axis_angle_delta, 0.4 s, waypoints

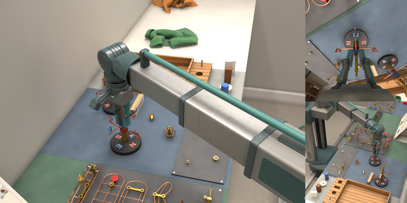R 723 -406 98, 0 0 -100, 93 -38 1, 17. Base. Camera 365 333 784, 26 -75 -61, -96 -29 -5

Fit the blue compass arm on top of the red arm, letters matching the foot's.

position: 0.0 0.0 -0.5; gripper: 0.9
base: 0.0 0.0 0.0
